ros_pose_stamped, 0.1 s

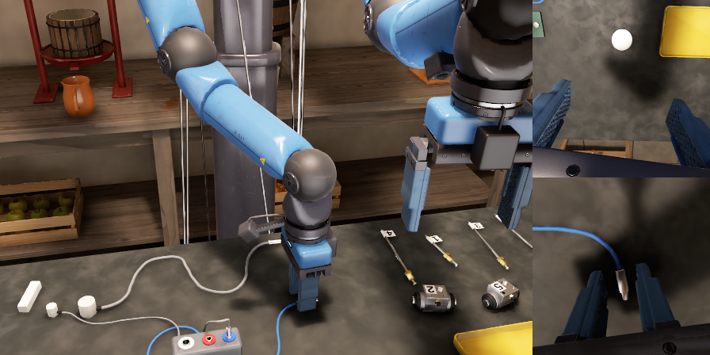R 485 84 23, 0 0 -100, -97 -23 0, 30. L 682 216 312, 0 0 -100, 0 100 0, 94. Camera 1141 -13 633, -86 5 -51, 5 100 1
right_pose: {position: {x: 0.4853, y: 0.0844, z: 0.0233}, orientation: {x: 0.784, y: -0.620, z: 0.001, w: 0.000}}
right_gripper: {position: 0.0303}
left_pose: {position: {x: 0.6824, y: 0.2162, z: 0.3124}, orientation: {x: 0.000, y: -1.000, z: 0.000, w: 0.000}}
left_gripper: {position: 0.0940}

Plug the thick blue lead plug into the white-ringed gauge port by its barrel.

right_pose: {position: {x: 0.4855, y: 0.0835, z: 0.0131}, orientation: {x: 0.784, y: -0.620, z: 0.001, w: -0.001}}
left_pose: {position: {x: 0.6825, y: 0.2156, z: 0.3123}, orientation: {x: 0.000, y: -1.000, z: 0.000, w: 0.000}}
